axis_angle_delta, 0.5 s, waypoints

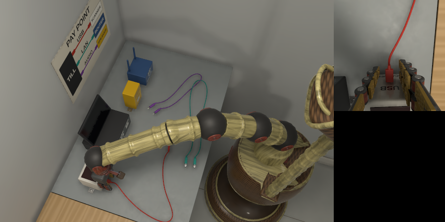R 630 475 56, 0 1 -100, -13 99 1, 42. Camera 234 709 1408, 21 -42 -88, -90 -43 -1

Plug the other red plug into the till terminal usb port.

position: -1.8 -2.3 4.7; rotation: 0.63 -0.73 -0.27 20.1
